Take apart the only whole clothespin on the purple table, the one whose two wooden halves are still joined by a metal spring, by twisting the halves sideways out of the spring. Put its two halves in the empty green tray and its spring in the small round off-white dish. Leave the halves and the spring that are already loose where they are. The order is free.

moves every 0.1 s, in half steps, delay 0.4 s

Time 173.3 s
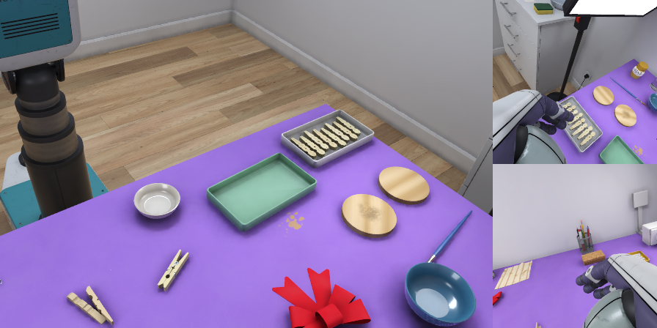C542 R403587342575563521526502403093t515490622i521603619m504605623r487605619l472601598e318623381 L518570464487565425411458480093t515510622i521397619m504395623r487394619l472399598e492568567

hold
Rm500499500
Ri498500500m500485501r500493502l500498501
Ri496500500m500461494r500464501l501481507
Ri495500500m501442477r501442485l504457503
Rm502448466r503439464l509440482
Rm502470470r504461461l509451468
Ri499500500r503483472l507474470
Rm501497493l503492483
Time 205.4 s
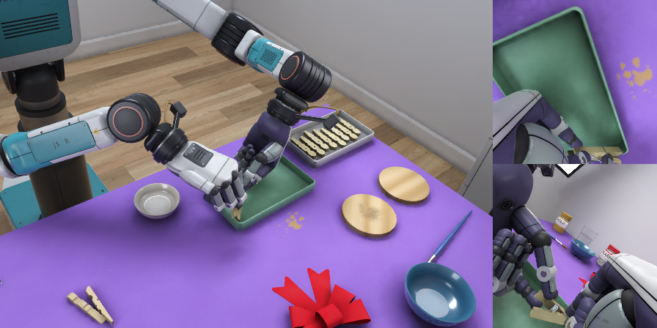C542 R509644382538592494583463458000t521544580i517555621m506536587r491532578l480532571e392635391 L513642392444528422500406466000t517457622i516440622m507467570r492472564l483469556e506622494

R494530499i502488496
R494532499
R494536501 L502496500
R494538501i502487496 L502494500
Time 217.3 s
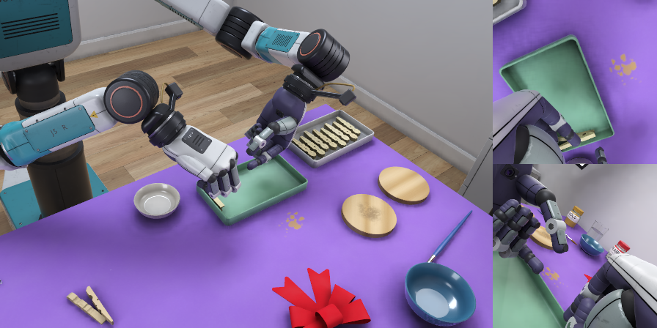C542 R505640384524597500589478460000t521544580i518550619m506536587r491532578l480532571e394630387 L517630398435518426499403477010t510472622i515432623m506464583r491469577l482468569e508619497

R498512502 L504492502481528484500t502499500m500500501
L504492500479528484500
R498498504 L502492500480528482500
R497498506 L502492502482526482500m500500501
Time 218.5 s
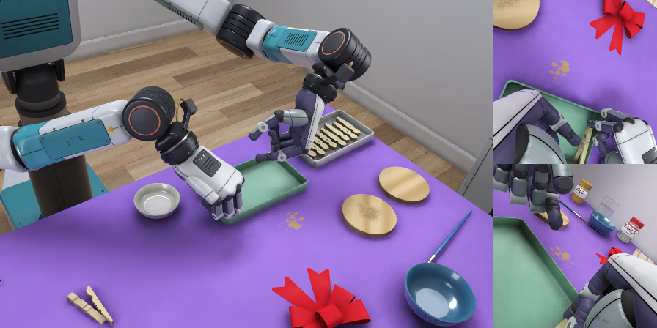C542 R506649384515599504589488455000t521544580i518550619m506536587r491532578l480532571e398630390 L519626400408523469466412534010t515473622i515432623m506463586r491469578l482468570e509615490

R509500511 L500494502481528484500
R509500511 L500494500481528484500
R507494507 L500494502481528484500
R506486499 L502496502479528484500
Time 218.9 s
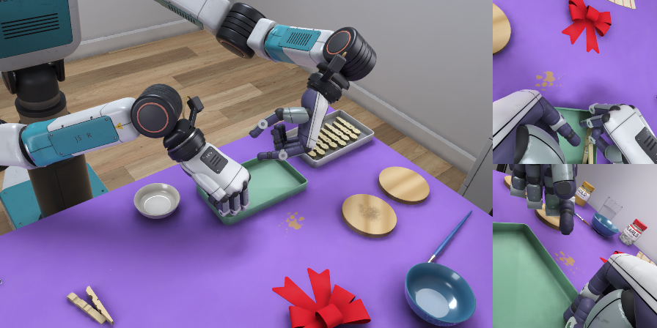C542 R509649386515599504589488455000t521544580i518550619m506536587r491532578l480532571e400629392 L519625401407531482464422551011t515473622i515432623m506464587r491469578l482468570e509613487

R499468492 L502498502479528484500
R485450491 L500498502482526482500
R463440487e481482470 L498496502482526482500
R443444485e463488463 L498496502479528484500
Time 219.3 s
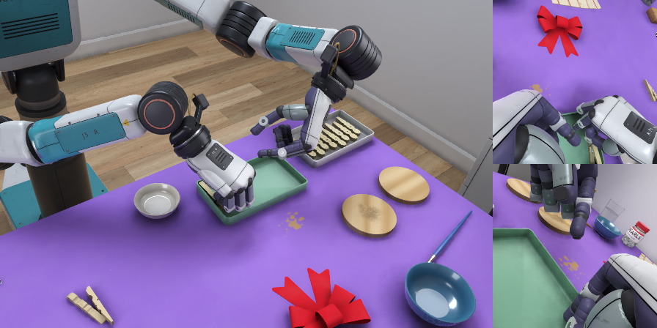C542 R511649388515599504589488455000t521544580i518550619m506536587r491532578l480532571e402628393 L520625401409542499470436571011t515473622i515432623m506464587r491469578l482468570e509611484

R425462485 L500498502479528484500
R421482491 L500498504481528484500
R446492495 L500498504481528484500
L500498504481526484500
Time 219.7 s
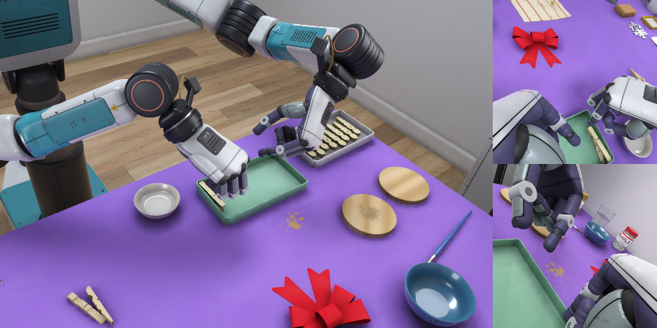C542 R506638385515599504589488455000t521544580i518550619m506536587r491532578l480532571e401625389 L520625402416554510479451585011t515473622i515432623m506464587r491469578l482468570e509610482

L502500504481526484500
L500500504479528484500
L498500504479528484500
L498500504482528482500
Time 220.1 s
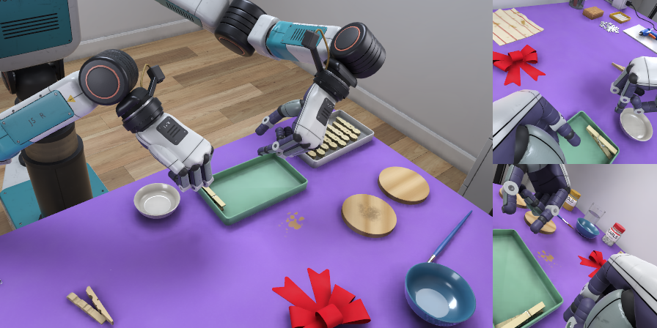C542 R492634383516599504588488455000t521544580i518550619m506536587r491532578l480532571e390627383 L520625403427566518493467594011t515473622i515432623m506464587r491469578l482468570e509608480

L499502506482528482500
L500502504481528484500
L499502506481526484500
L497500506479526484500
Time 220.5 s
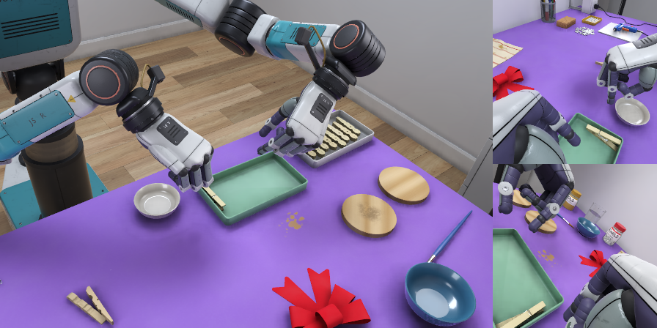C542 R493634383515599504589488455000t521544580i518550619m506536587r491532578l480532571e390627383 L521626404440577521510481598011t515473622i515432623m506464587r491469578l482468570e508608480

L497502506479528484500
L499502506481528484500
L500502504485520489500
L500500504491514493500
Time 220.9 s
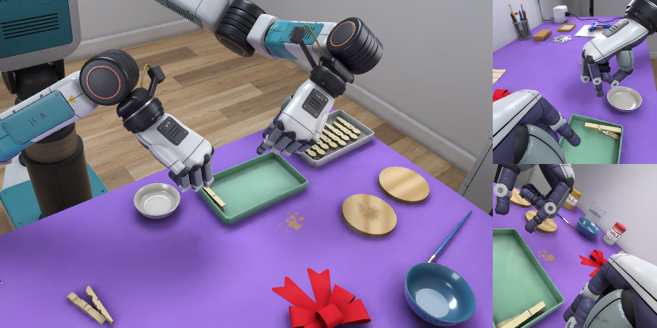C542 R493634383515599504589488455000t521544580i518550619m506536587r491532578l480532571e390627383 L521627405455587520529493596011t515473622i515432623m506464587r491469578l482468570e508608480

L500500502496508496500
hold
hold
hold
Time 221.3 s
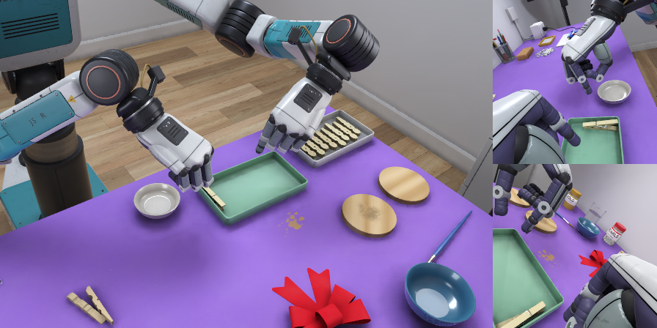C542 R493634383515599504589488455000t521544580i518550619m506536587r491532578l480532571e390627383 L522627406466593516544501590011t515473622i515432623m506464587r491469578l482468570e509610482

Rt502502501i499505502m500500501
Rt512513506i498527504m499506513r500501506l500501501
Rt524527508i500557497m497547535r497523531l497506513
Rt530539503i507577477m498587527r493571537l487538531
Rt525542492i508563469m499597500r492597514l481572520
Rt512536484i509536474r495585486l482578496
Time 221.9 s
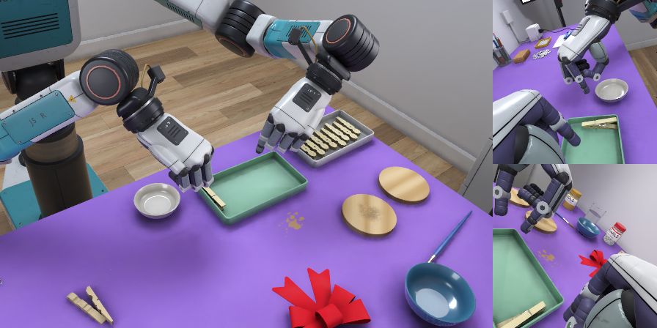C542 R493634383515599504589488455000t522545580i518550620m506536587r491532578l480532571e390627383 L522628406469594515547501588011t515473622i515432623m506464587r491469578l482468570e509609481

Rm501529482r498542480
Rt501507493i503503497m501507494r500512490
Rt499496505i502495506m500481512r501493505l499504496
Rt494488513i502487512m500429518r503458520l502482513
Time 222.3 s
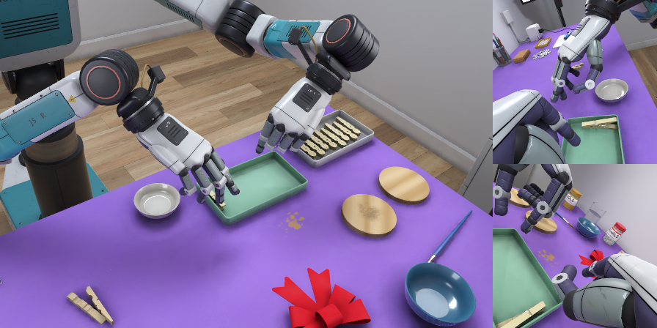C542 R493634383515599504589488455024t554582588i522628605m503615621r484593618l470566602e390627383 L522628406469594515547501588011t515473622i515432623m506464587r491469578l482468570e509609481

Rt485483517i502477519m501397487r506411504l511442517
Rt477481513i501477516m501411458r508404468l519419492
Rt481489506m501452452r506435456l519432468
Rt489495501i500491504r503476466l514467468
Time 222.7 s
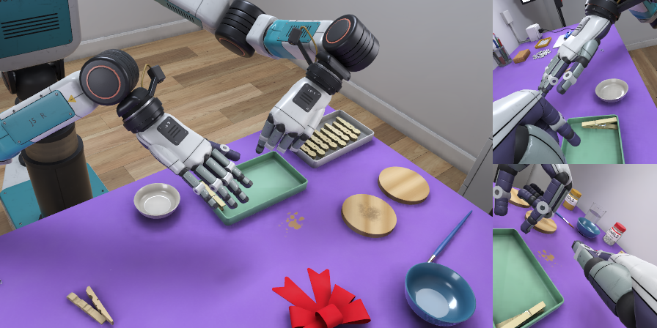C542 R493634383515599504589488455022t559601576i527639594m504639607r483634600l459618584e390627383 L522628406469594515547501588011t515473622i515432623m506464587r491469578l482468570e509609481

Rt497498501m500497490l507491480
Rt500497501r500498494
R498500500500498504500r500498494l500499496
R498500500501496512500l501500498
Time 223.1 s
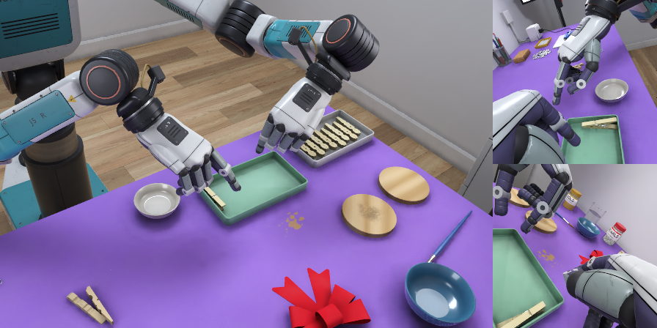C542 R493634383515599504589488455000t536582593i529614614m505532584r491532586l475537586e390627383 L522628406469594515547501588011t515473622i515432623m506464587r491469578l482468570e509609481

R500500500500494520500t499499501
R500500502500490524500t499499500r500500498l501500499
R498500500501488528500
R498502500501490530500
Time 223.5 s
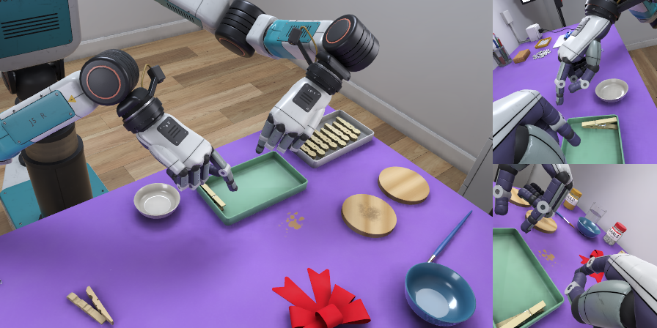C542 R493634383515599504589489455000t533580594i529610615m505529574r491527573l481528566e390627383 L522628406469594515547501588011t515473622i515432623m506464587r491469578l482468570e509609481

R500502502501490528500
R498502502501490528500
R498504500501490530500e532450499
R498506500501488530500 Le503496506
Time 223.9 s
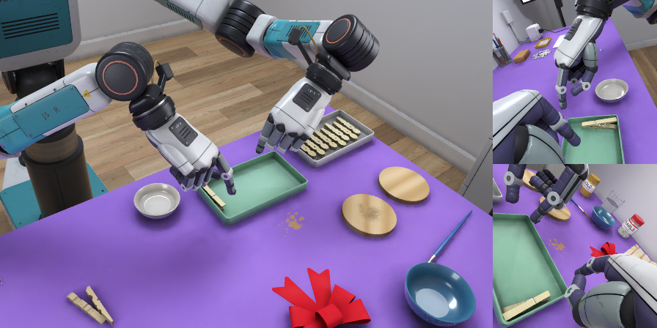C542 R492635383499600505592503461000t533578594i529610615m505529574r492526569l481528564e396620383 L522628406469594515547501588011t515473622i515432623m506464587r491469578l482468570e509609481

R498514498500492524500
R500526502499496512500
R498530500500498504500
R498526500
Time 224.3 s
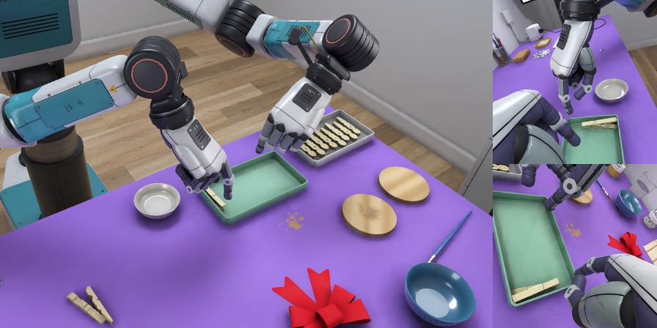C542 R491636383473596505591527469000t533578594i529610615m505529574r492526569l481528564e404611383 L522628406469594515547501588011t515473622i515432623m506464587r491469578l482468570e509610481

R498518502
R498512502500500500500
R498506504
R495502506
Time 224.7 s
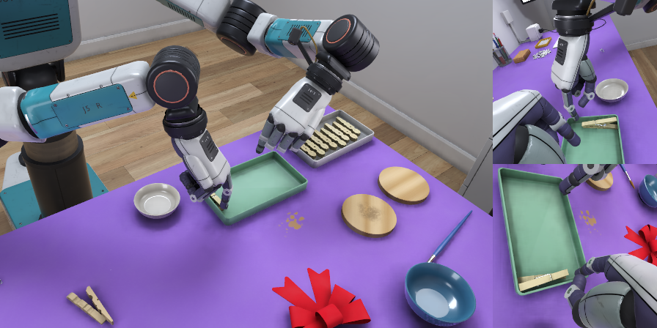C542 R490640383462592504589538473000t533578594i529610615m505529574r492526569l481528564e408609385 L522628406469594515547501588011t515473622i515432623m506464587r491469578l482468570e509609482

R497498508
R503498508
R507498509e506490503
R509498507
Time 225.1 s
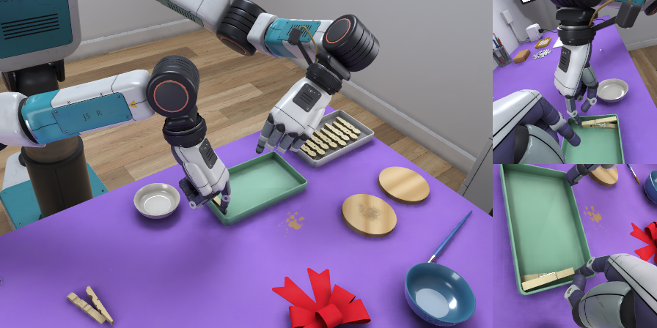C542 R490644383462592504589538473000t533578594i529610615m505529574r492526569l481528564e407611386 L522628406469594515547501588011t515473622i515432623m506464587r491469578l482468570e509609482

R509498507
R511500509
R509498507
hold
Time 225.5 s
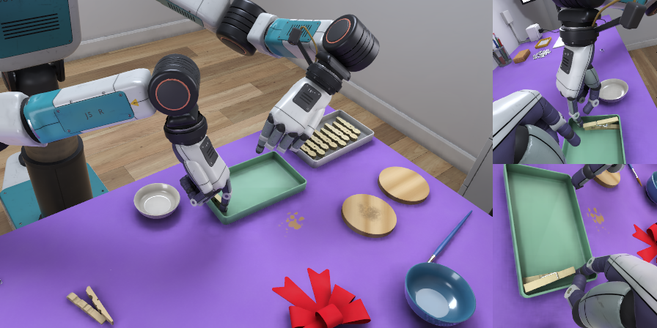C542 R490644385462592504589538473000t533578594i529610615m505529574r492526569l481528564e408610386 L522628406469594515547501588011t515473622i515432623m506464587r491469578l482468570e509609482

hold
hold
R492502495 Lt500496500i500499501
R487504491 Li500501500
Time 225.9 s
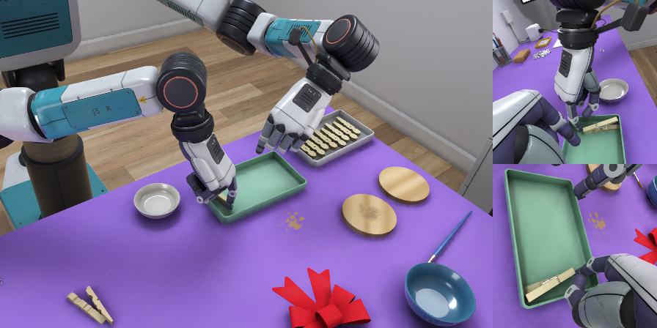C542 R493644386462592504589538473000t533578594i529610615m505529574r492526569l481528564e410609387 L522628406469594516547501588011t515473622i515432623m506464587r491469578l482468570e509609482

R485504493 Li500502500
R484502501 Li500501500
R483502510 Lt501494498i501506499m500501499r500500499l501500500
R485500515 Lt500499500i500499500m500500501r499500500l500500501
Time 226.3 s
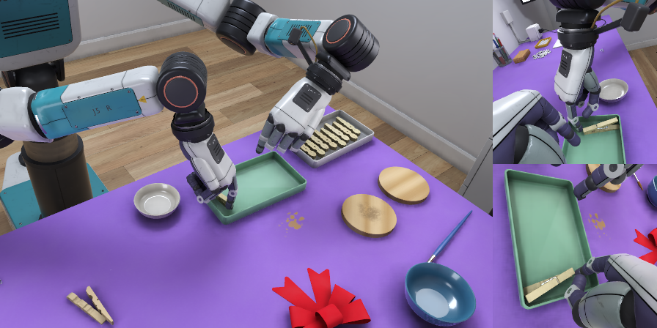C542 R492644386462592504589538473000t533578594i529610615m505529574r492526569l481528564e409609387 L522628406469594515547501588010t515473622i515431623m506464587r491469578l482468570e509609482

R495500516 Lt500501500i500502500r499500500
R507500517 Lt500496499i500503500m500500499r500500499l501500500
R512498517 Lt501487495i502514497m500502496r501501496l501500497
R513498515i500499501 Lt500501500i500499500m499500500r501500500l501500500
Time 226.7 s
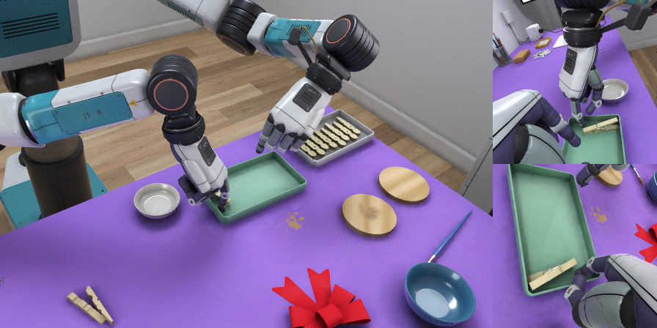C542 R489645386462592504589538473000t533578594i529610615m505529574r492526569l481528564e406611385 L522628406469594515547501588005t515468622i516434623m506464586r491469578l482468570e509609482

R513498515i500501500 Lt500504501i500499500m500500501
R513498515i500499501 Lt499509503i499493501m500499502
R513500515i500501500
R511498513 L496500500500498500500
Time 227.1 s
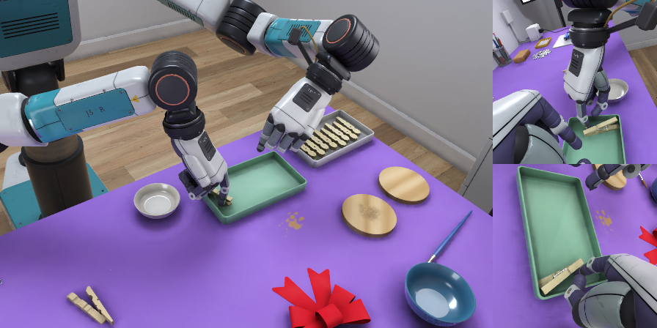C542 R489645389462592504589538473000t533578594i529610615m505529574r492526569l481528564e407612386 L522628406469594515547501588000t516466621i516437622m506464586r491468578l482468570e509608482

R506494505 L486508495500492500500
R499488494 L473518487500482502500
R483474486499494494500 L460528480500474502500
R467464485497488490500e458492458 L452534478500470502500
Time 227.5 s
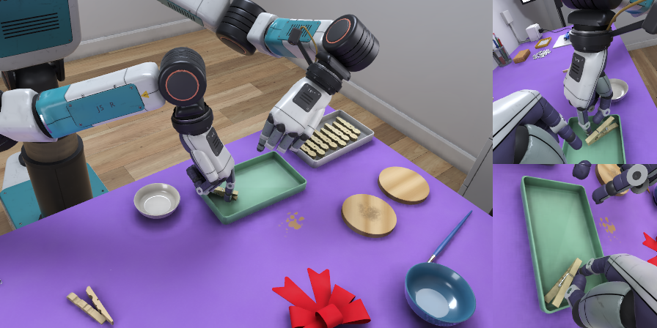C542 R492645392462592504589538473000t533578594i529610616m505529574r492526569l481528564e410611389 L522628406469594515547501588002t515467622i516437622m506464586r492469578l482468570e509608482

R447472483495486488500e435494444 L446536475500468504500
R434484480495484486500e419508446 L448536477500468504500
R426492479495484486500 L459528482500474502500
R429494482495486488500 L471518487500482502500
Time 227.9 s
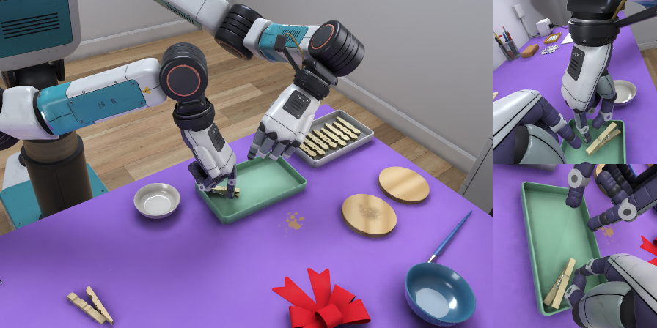C542 R492642392463593503590536475000t533578594i529611616m505529574r492526569l481528564e409611387 L516632403466593512536501593004t515469622i516436622m506464587r492469579l482468570e508614486

R457496490497490492500 L487510493
R486498497 L496504498500498500500
hold
hold
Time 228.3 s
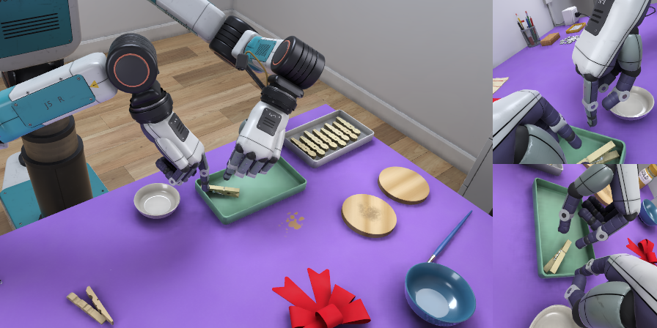C542 R479638387474596495595525484000t533578594i529611616m505529574r492526569l481528564e392612376 L506639398463593504514502599004t515469622i516436622m506464587r492468579l482468570e505623492

L492508499510496499500
L486518497518492498500
L483520492522492498500
L484520495520494498500
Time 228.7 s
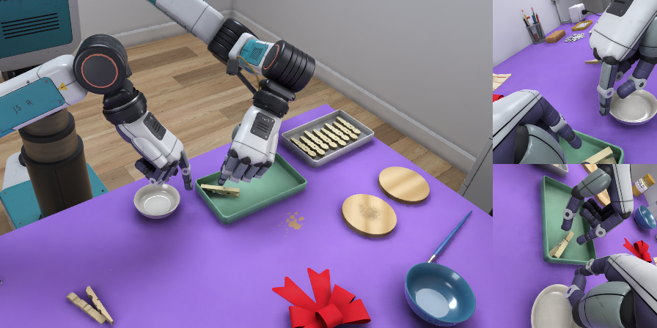C542 R473638386478597492597521488000t533578594i529611616m505529574r492526569l481528564e386614374 L504641397462593502510502599004t515469622i516436622m506464587r492469579l482468570e504625492

L490518497512496497500
L494514499
L496512502502500500500
L496512502
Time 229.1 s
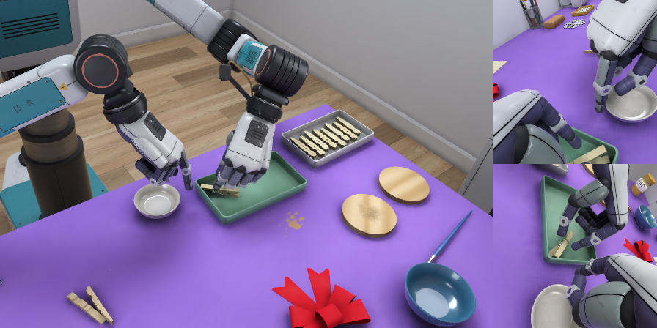C542 R473638386477597493597522488000t533578594i529611616m505529574r492526569l481528564e386614374 L502644396463592511506490599004t515469622i516436622m506464587r492469579l482468570e504624489

hold
hold
L500498500
hold
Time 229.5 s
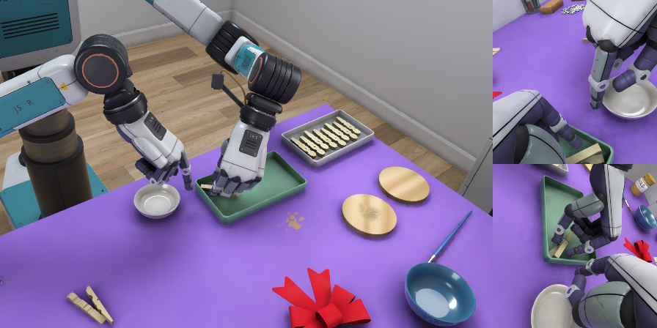C542 R473638386477597493597522488000t533578594i529611616m505529574r492526569l481528564e386614374 L500647396463592516504484599004t515469622i516436622m506464587r492468579l482468570e503624488

L500498500498500500500
L500498502490500501500
L502500504482500500500
L500500504488500501500
hold
